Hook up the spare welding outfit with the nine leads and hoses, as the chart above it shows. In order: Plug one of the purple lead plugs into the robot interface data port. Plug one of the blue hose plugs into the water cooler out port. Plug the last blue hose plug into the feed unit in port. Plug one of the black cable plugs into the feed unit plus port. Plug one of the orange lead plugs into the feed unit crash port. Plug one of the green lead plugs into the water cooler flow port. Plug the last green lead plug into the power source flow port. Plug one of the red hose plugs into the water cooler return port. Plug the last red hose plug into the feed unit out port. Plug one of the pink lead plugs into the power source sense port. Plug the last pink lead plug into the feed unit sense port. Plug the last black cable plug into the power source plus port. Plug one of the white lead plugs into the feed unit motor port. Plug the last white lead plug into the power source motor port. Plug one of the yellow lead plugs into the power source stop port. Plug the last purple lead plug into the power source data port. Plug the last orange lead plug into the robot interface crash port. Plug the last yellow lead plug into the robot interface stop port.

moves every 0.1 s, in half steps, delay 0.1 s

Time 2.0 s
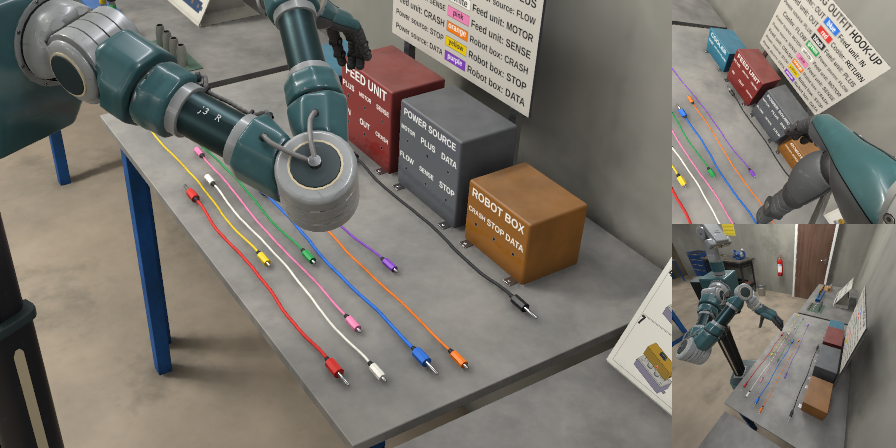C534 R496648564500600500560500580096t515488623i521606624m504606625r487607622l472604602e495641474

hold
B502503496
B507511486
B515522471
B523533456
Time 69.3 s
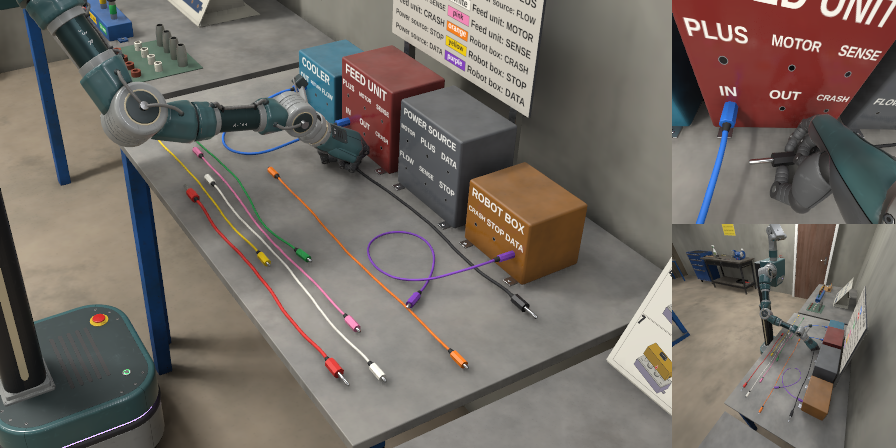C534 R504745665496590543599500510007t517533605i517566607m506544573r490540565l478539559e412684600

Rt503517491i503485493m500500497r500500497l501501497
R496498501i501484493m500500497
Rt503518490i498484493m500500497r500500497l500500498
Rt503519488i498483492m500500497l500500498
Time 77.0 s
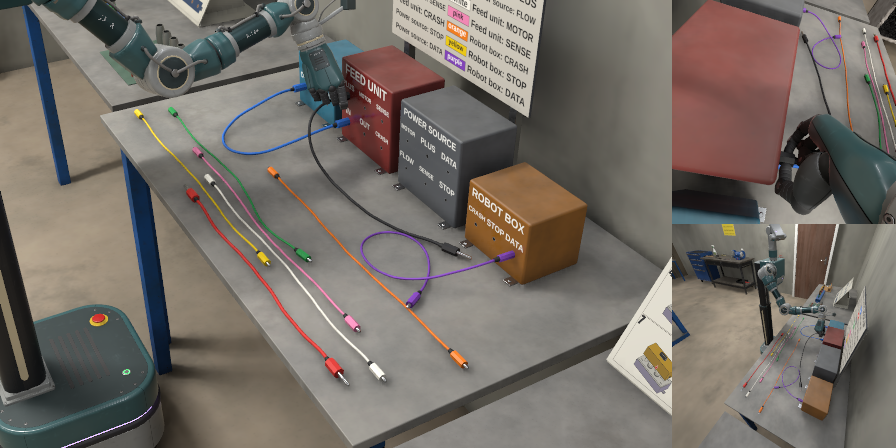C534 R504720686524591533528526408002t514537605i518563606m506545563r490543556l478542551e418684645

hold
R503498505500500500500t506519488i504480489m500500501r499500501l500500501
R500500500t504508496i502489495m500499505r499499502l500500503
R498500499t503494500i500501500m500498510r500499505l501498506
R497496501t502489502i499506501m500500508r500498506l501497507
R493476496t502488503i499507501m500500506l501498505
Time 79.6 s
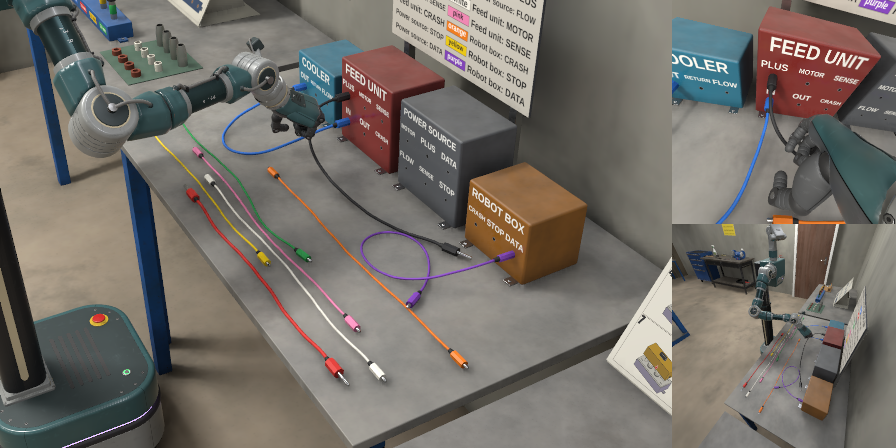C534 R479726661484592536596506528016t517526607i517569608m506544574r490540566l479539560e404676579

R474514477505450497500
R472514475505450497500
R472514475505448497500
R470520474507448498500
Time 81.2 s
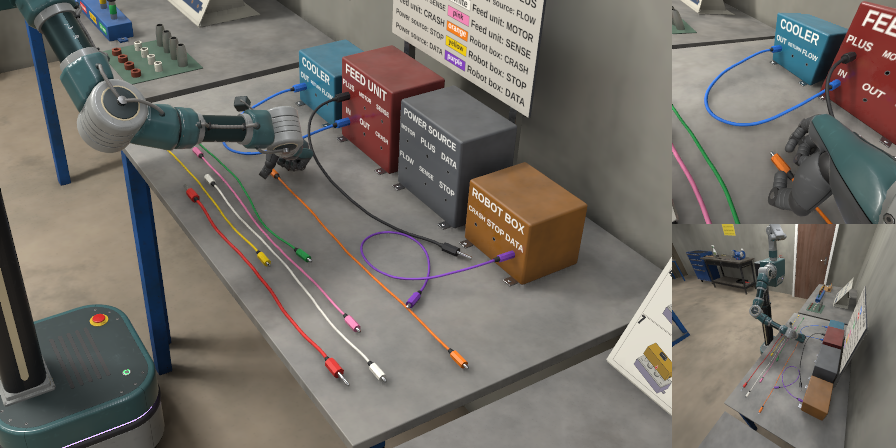C534 R469743650463590522551500586016t517526607i517569608m506544574r490540566l479539560e407675581

R496518501
hold
R497502501
hold
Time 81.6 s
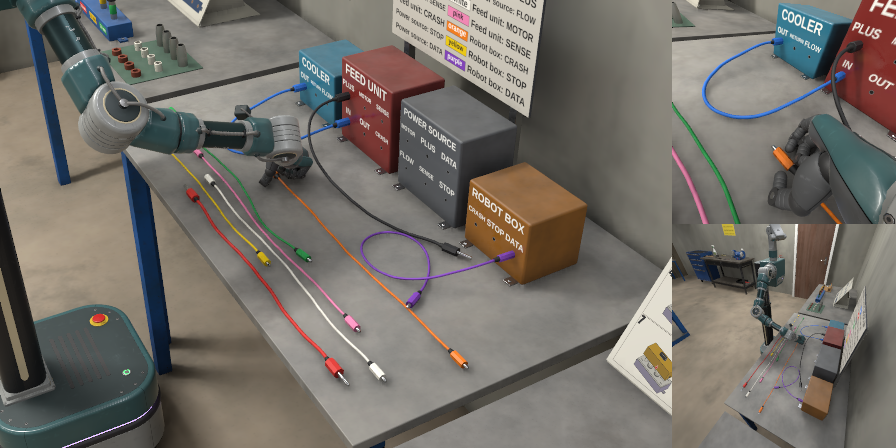C534 R469746650464591522551500586016t517525606i517568607m506544574r490540566l479539560e407677583

hold
R498500499t500505500i500495500
hold
hold
R496498501i501495500
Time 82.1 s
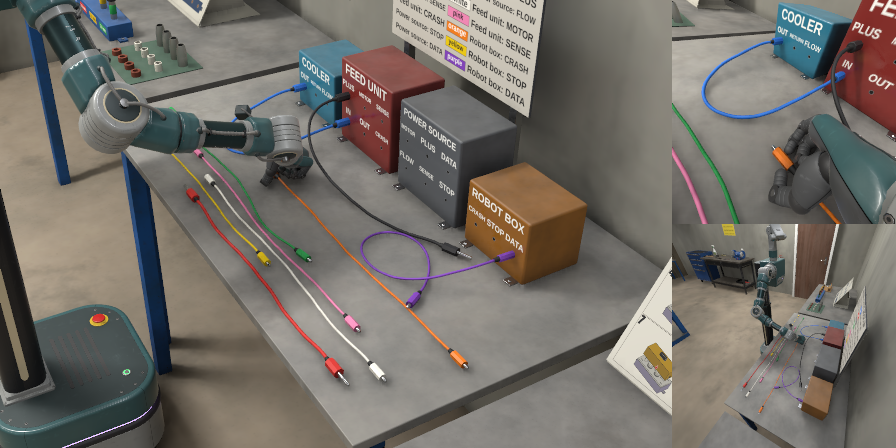C534 R469746650464591522551500586010t518529606i518564607m506544574r490540566l479539560e407677583

hold
Rt500502500i500495500
Rt500503500i500495500
Rt501502498i501497498
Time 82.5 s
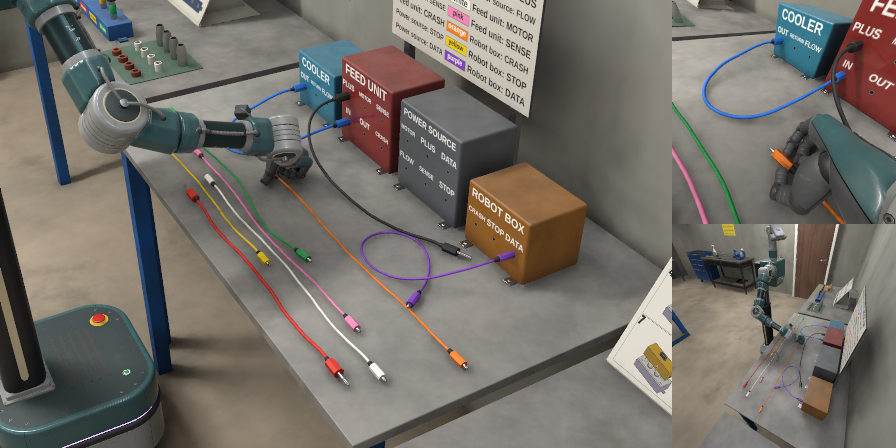C534 R469746650464591522551500586006t517531607i518560608m506544574r490540566l479539560e407677583

Rt501512494i502489493m500500498r500500498l500501498
Rt502520489i504482487m500500497r500500497l501500497
Rt502521488i504481487m500500497
Rt503518492i504483490m500500497r500500497l501501497
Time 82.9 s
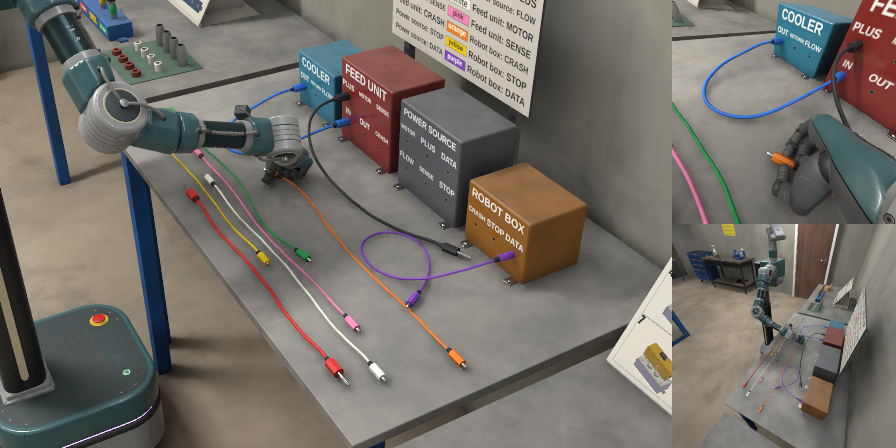C534 R469746650464591522551500586001t517535604i519557606m507544572r490540564l479539558e407677583

Rt503513495i503486493m500500497r500500497l501501497
Rt503508497i502489495m500500497
Ri502490495m500500497r500500497l500500498
Rt502508496i502490494m500500497l500500498
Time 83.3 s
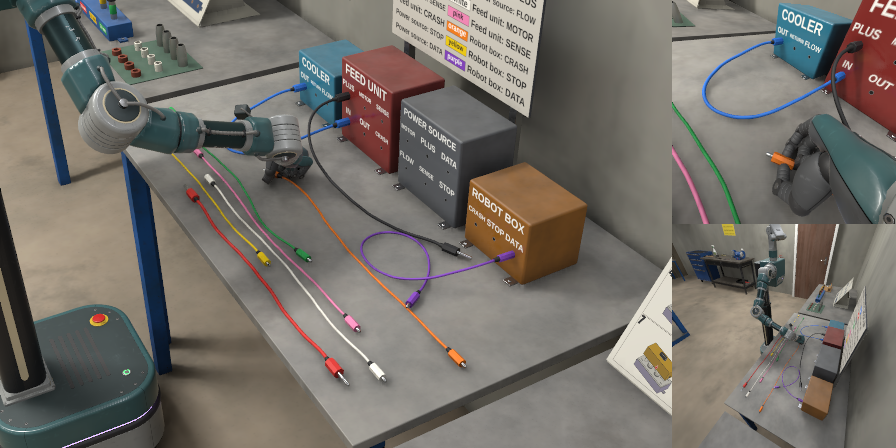C534 R469746650464591522551500586001t517535605i519557607m507544568r490540561l479540555e407677583

R497498501
R497486501m500500497r500501498l500501498
R498472499500502500500
R504460499498514499500
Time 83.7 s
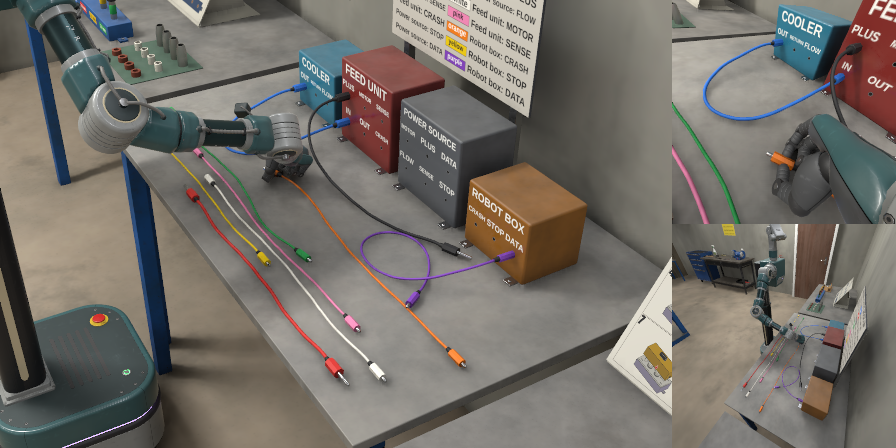C534 R469744650464591522551500586001t517535605i518557607m507544564r490541558l479541552e407675581

R511456499497526501500m500501499r500501499l500501499
R516458497497538503500
R520466496495544503500
R524474497495546503500r499501499
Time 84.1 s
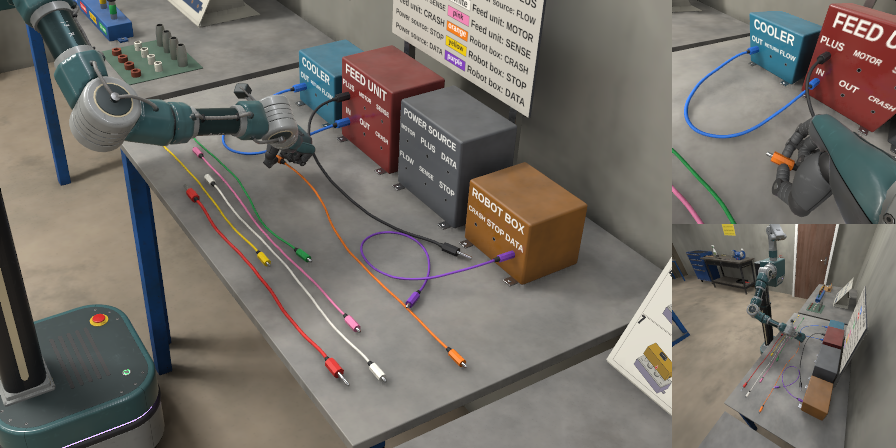C534 R472735649468591528571503570001t517535605i518557607m507545563r490542557l478542551e405670574

R526480498496548505500
R526484498496548505500r500501499
R526488498496548505500
R526490498497548503500
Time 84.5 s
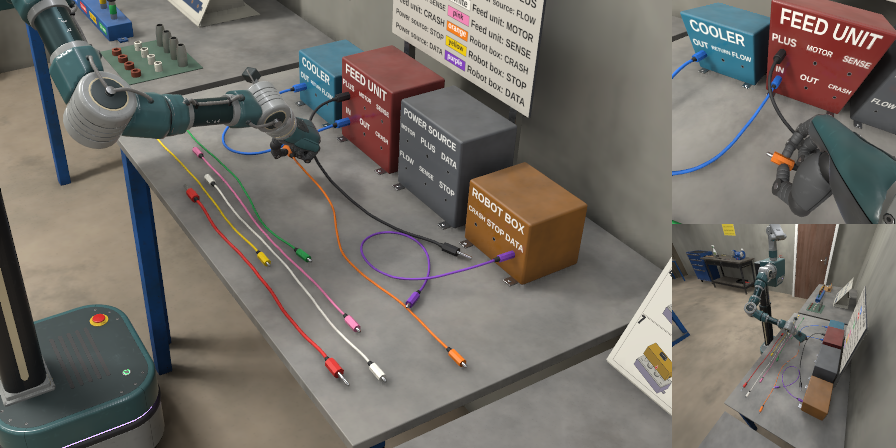C534 R478732649475590535589507546001t517535605i518557607m507545563r490542556l478542551e405667572

R526492498497550503500
R526494498498550506500
R525496500498548506500t502510495i502489493
R526498498498548506500t502508496i502490494
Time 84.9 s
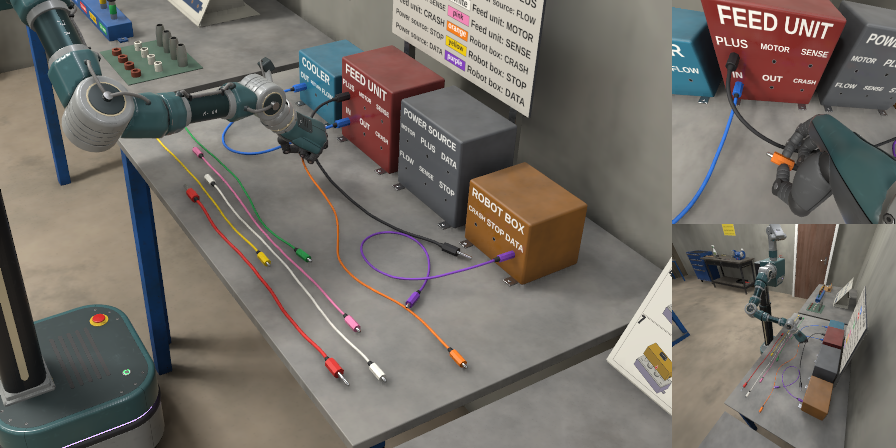C534 R484731648485590541599512512001t517535605i518557607m507545563r490543556l478542551e404670573

R526498498500548506500t502510495i502489493
R525498500501548504500t502512494i503487492
R525498500501548504500t502515492i503484490
R525498500501548504500t503517491i504483488
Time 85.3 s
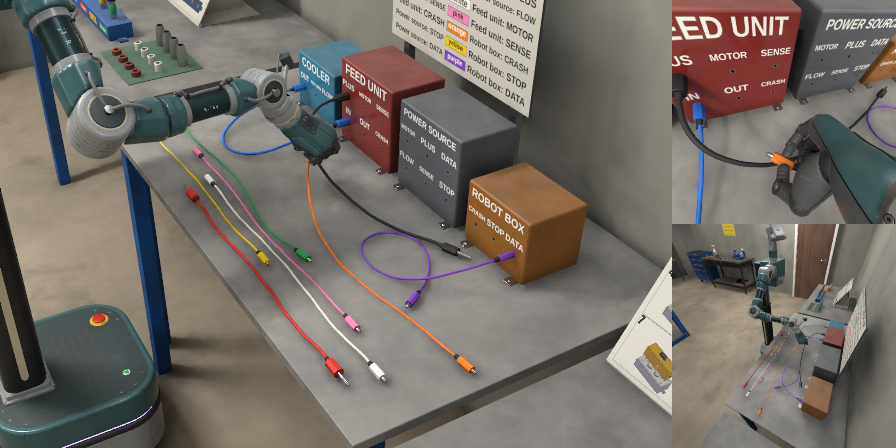C534 R491731648496589545596516477001t517535605i518557607m507545563r490543556l478542551e402677580

R525498500500548506500t504519489i505481486
R528498498500546506500t504521487i504479484
R530496499501546504500
R530496499503548503500t504523487i505478484
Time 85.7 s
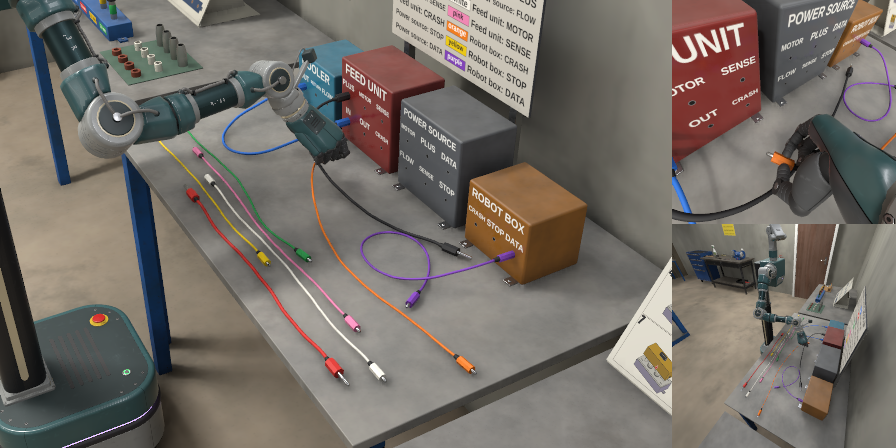C534 R498730647508589546582521446001t517535605i519557607m507545563r490543556l478542551e403684590

R531498501503548503500t504520489i505479486m500501499
R532506504503548503500t504518490i504481487
R531514510503544503500t503516492i503483489
R527522513501530503500t503514493i503485490r499501499
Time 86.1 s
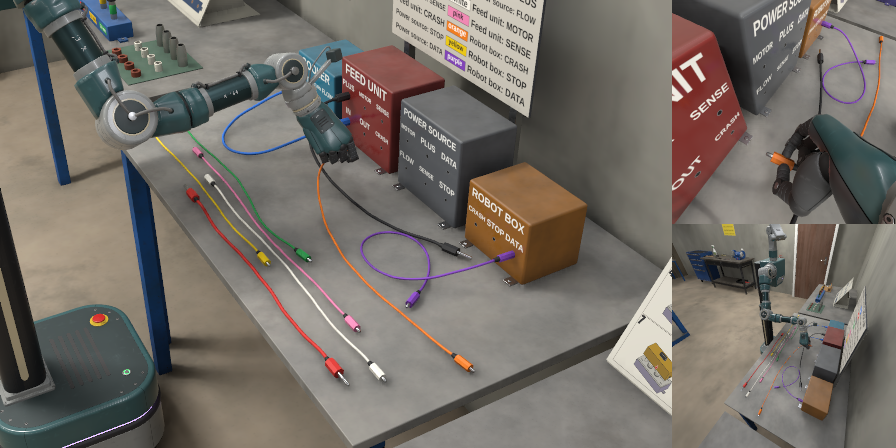C534 R507732648522587543554526420001t517535606i519557608m507546562r490543556l478542551e408689606

R523524514500514500500t503513494i503486491l500500499
R512516508t503510496i502488493
hold
Rt502511495
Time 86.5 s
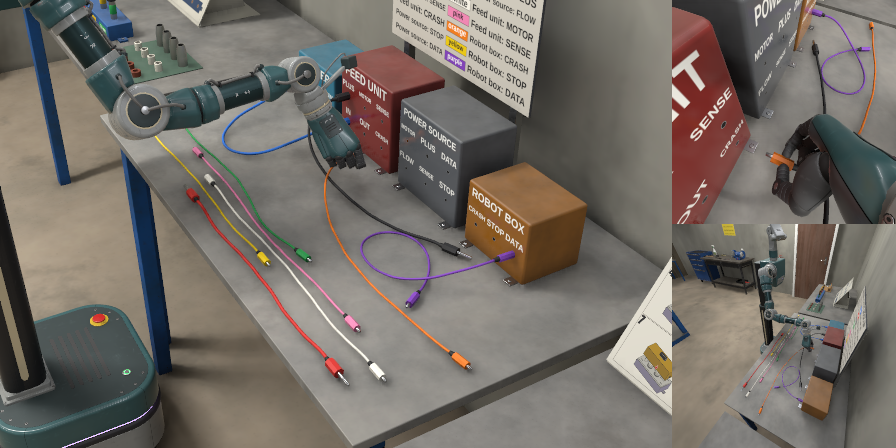C534 R510735649525587542549526417002t517534606i518557608m507546562r490543555l478542550e411689611

Rl500500501
Rr500500501
hold
R501498503499500502500
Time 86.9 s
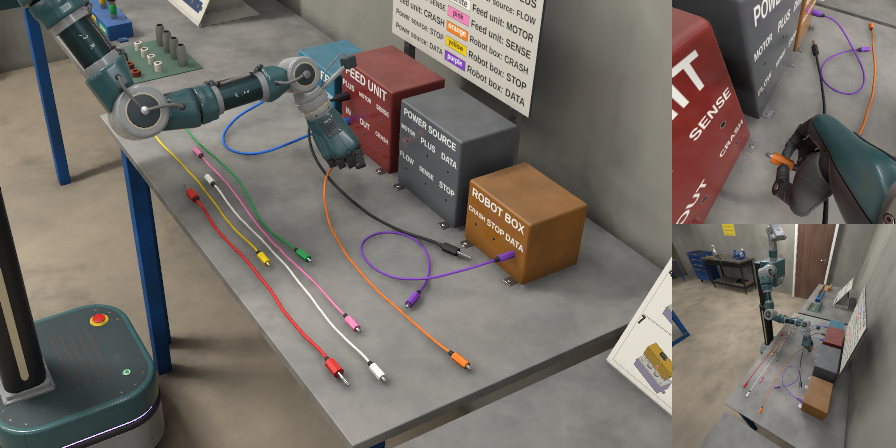C534 R510735649525587542549526417002t517534606i518557608m507546562r490543556l477542551e411689611

R515498511496500505500
R529498520495498509500
R533496523494496511500
R526496519495496509500t503512494i503487492l501500500
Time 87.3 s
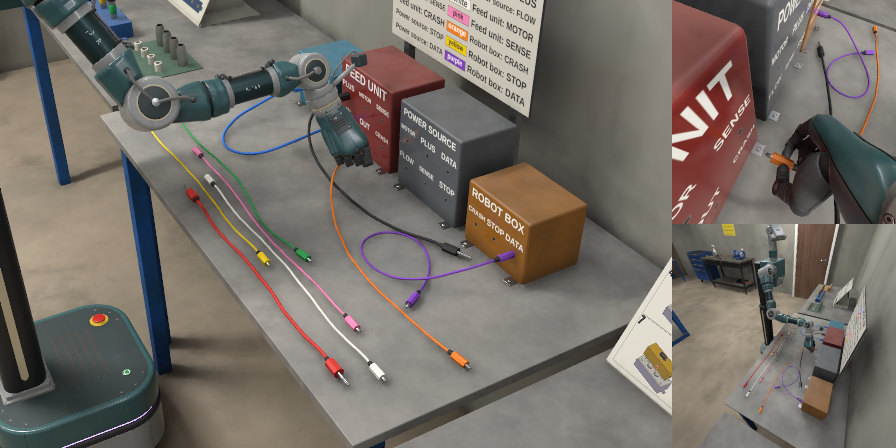C534 R516736652519590540549527417002t517534606i519557608m507546562r490543556l477542551e418686617

R513494511496498505500i503488492
R501496503t503511495i503488493
R496498499500500500500
hold
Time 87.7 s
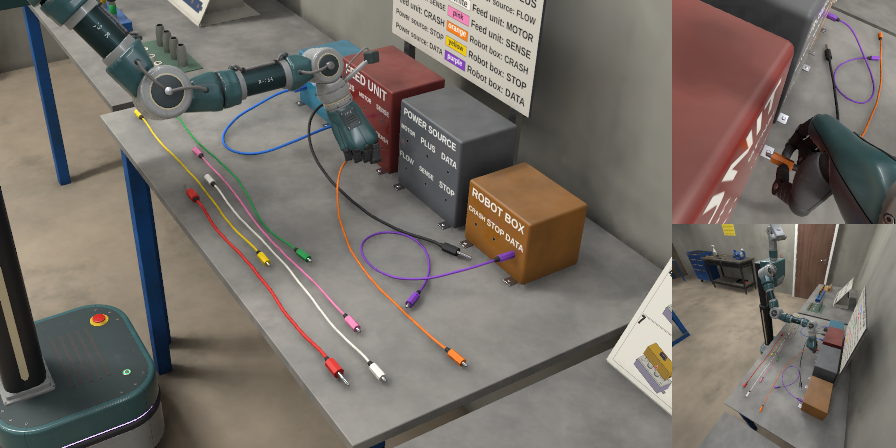C534 R518735653516591539549527417002t517534606i518557608m507546562r490543556l478542551e420684620

hold
R503496505501498498500
R508496507503496499500
R510496507
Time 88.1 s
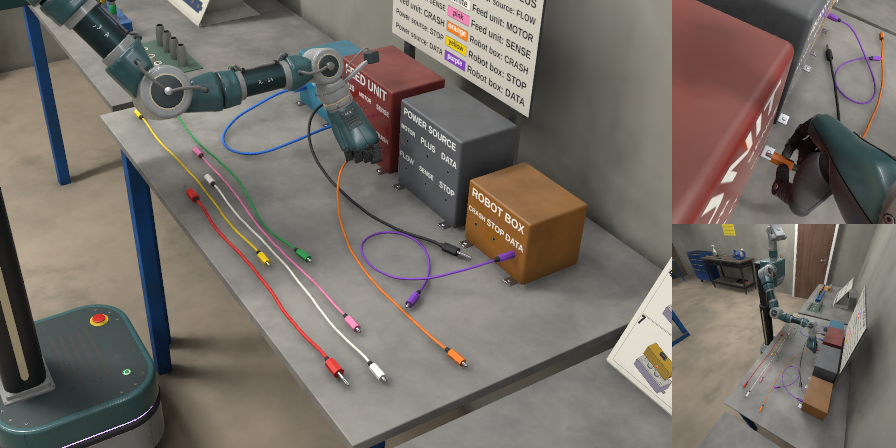C534 R519735654516590540551527418002t517534606i518557608m507546562r490543556l478542551e421683620

R508498507
R506498508498502499500
R506496508499504497500t503512494i503487492
R505494510501506498500t503515492i503485490
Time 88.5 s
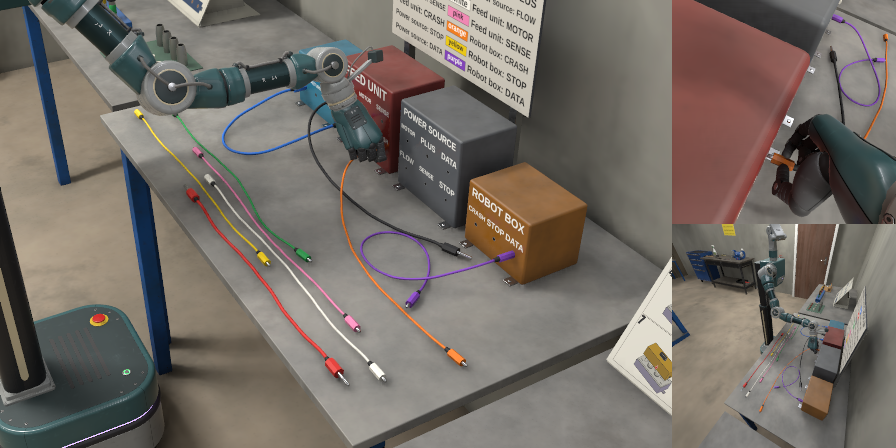C534 R520735655516591539550527418002t517534606i519556608m507546562r490543556l478542551e422682622

R505494510t504517491i504483488
R507494511500504500500t504519489i504481486
R507496513500504500500t505521487i505479484
R507496513501504498500t505523486i505478483
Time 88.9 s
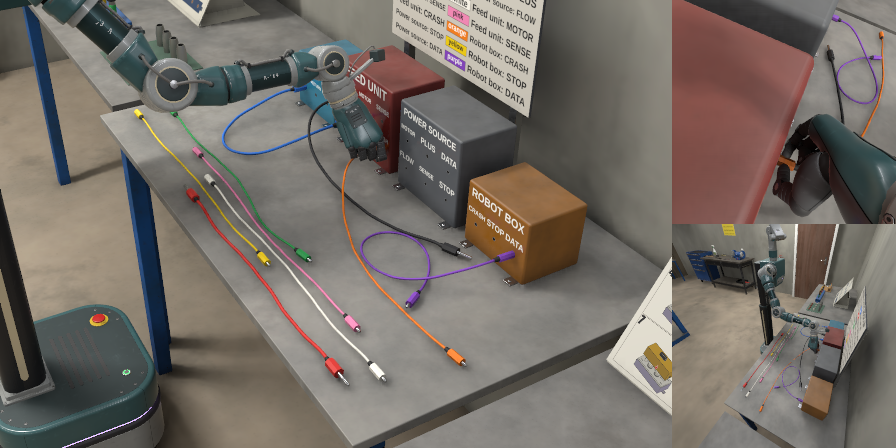C534 R521735655517591539547527416001t516535606i519557608m507546562r490543556l478542551e423682624

R507496511501504498500i505478482
R510496509
R512494510500502500500
R511492512
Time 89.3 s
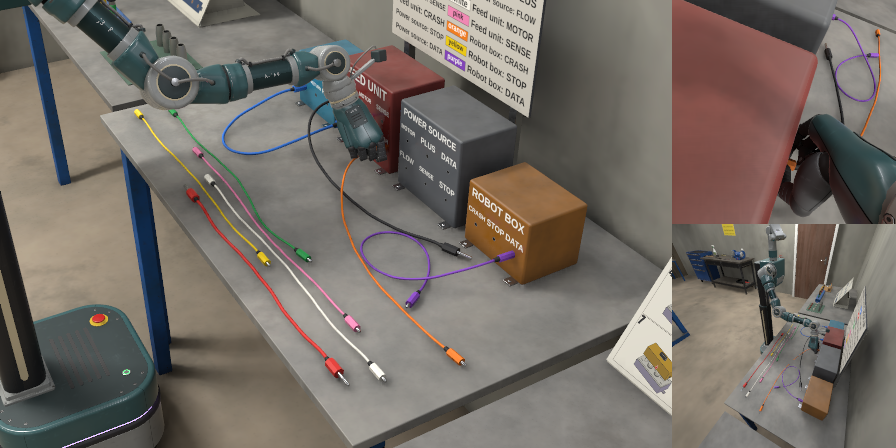C534 R521735656518591538545527415001t515535606i519557608m507546562r490543556l478542551e424681625

R507490511501502498500
R505492510
R505494512503500497500
R505494512509504486500e492506487
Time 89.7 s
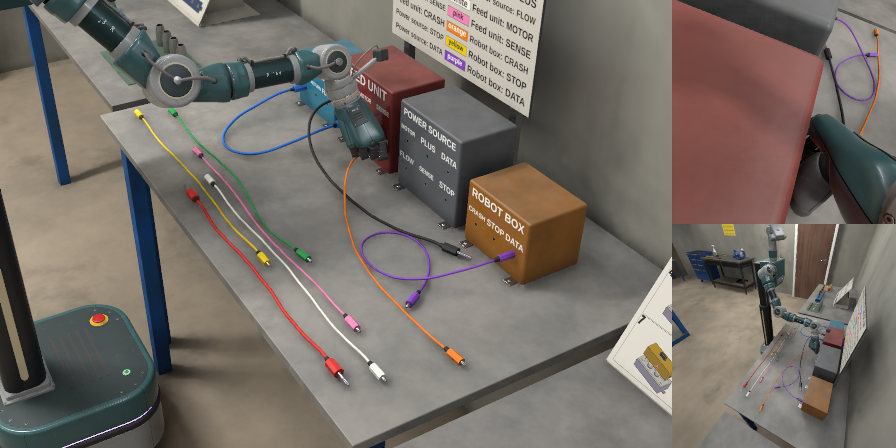C534 R522735656519591538544527414001t515535606i519557608m507546562r490543556l478542551e424681626

R505494510514506475500
R505494510510504480500
hold
hold
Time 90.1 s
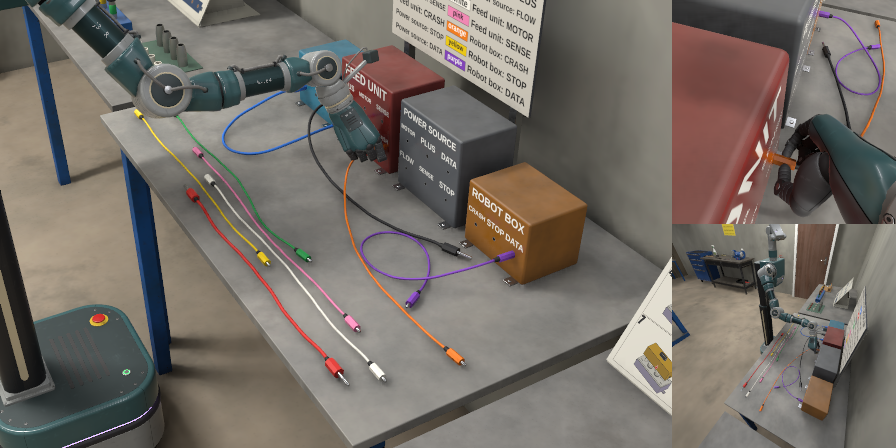C534 R522735656530585542544527414001t515535606i519557608m507546562r490543556l478542551e420684622

R502494507t505518491i504482488
R499498502500500500500t502506497i501493496
R499498502500500500500t500499500i500500501
R497494501t500499500i500501500
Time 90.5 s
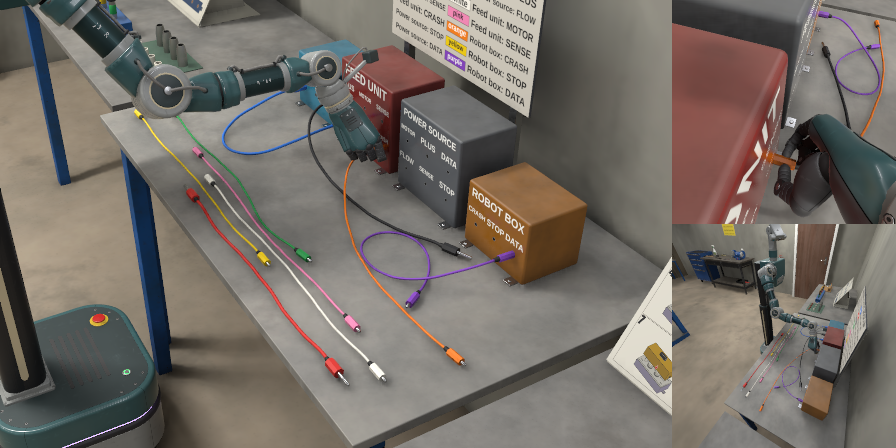C534 R522735656530585542544527414002t515535605i518558608m507546562r490543556l478542551e420684622

R490474497t500498500i500501500
R476452490500496500500t500497500i500501499
R437440493499484497500t500494501i499506499m500499502r500499501l500499501
R401444500495472496500t501494500i499508499m500498506r500500503l500500503
